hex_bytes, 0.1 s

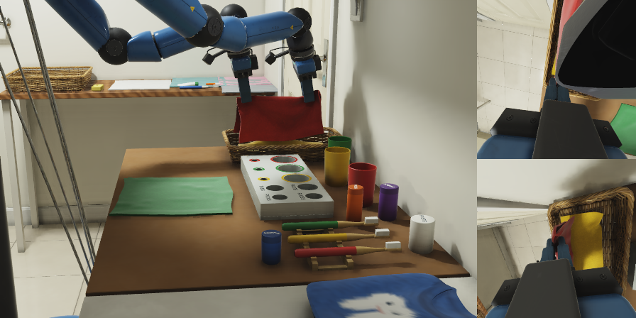R 199 290 1683, 19 94 29, 11 28 -96, 10. L 21 290 1666, 16 98 15, 10 14 -99, 5. Base. Camera 447, 0 27 96, 100 0 0

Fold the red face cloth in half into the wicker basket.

800800800800800800F19800800800800800800F50800800800
